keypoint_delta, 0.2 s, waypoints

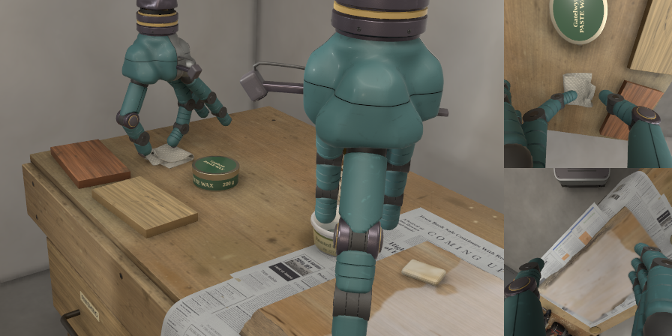R 116 365 616, 0 100 0, 17 0 99, 202, tips 0 -119 232, 37 116 235, 0 116 235, -37 116 235. L -183 545 1386, -1 100 -1, -68 -1 -73, 50, tips 0 40 232, 37 -164 207, 0 -38 234, -37 -164 207. Camera 598, 1 40 92, 100 -3 0

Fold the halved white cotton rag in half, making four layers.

R500500500500500500500500500 L498507497504500502497500496t500500499i500500500m500500500r500500500
